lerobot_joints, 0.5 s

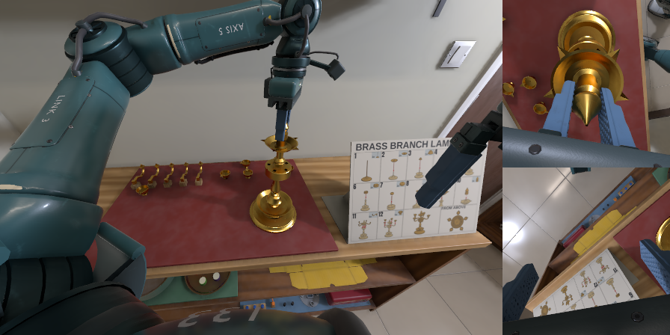R joints 139 43 -100 114 -48 97 -109, 319 -148 343, 0 0 -100, 0 100 0, 110. L joints 120 30 -97 85 -65 100 -30, 472 134 312, 0 0 -100, -100 -8 0, 26. Torso joints 345. Base. Head 26 37. Camera 107 38 487, 72 35 -60, 44 -90 0
{"right_j1.pos": 139.1, "right_j2.pos": 42.6, "right_j3.pos": -100.0, "right_j4.pos": 114.5, "right_j5.pos": -47.7, "right_j6.pos": 97.1, "right_j7.pos": -108.7, "right_grip.pos": 100, "left_j1.pos": 120.4, "left_j2.pos": 29.8, "left_j3.pos": -97.4, "left_j4.pos": 85.2, "left_j5.pos": -64.6, "left_j6.pos": 100.2, "left_j7.pos": -29.8, "left_grip.pos": 23, "t1.pos": 344.9, "forward.pos": 0.0, "left.pos": 0.0, "turn_left.pos": 0.0, "pan.pos": 25.8, "tilt.pos": 37.2}

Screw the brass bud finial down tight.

{"right_j1.pos": 139.0, "right_j2.pos": 42.7, "right_j3.pos": -100.1, "right_j4.pos": 114.5, "right_j5.pos": -47.8, "right_j6.pos": 97.1, "right_j7.pos": -108.7, "right_grip.pos": 100, "left_j1.pos": 115.6, "left_j2.pos": 29.4, "left_j3.pos": -90.6, "left_j4.pos": 84.6, "left_j5.pos": -69.0, "left_j6.pos": 104.1, "left_j7.pos": -94.0, "left_grip.pos": 0, "t1.pos": 345.2, "forward.pos": -0.1, "left.pos": -0.1, "turn_left.pos": 0.0, "pan.pos": 25.8, "tilt.pos": 37.2}
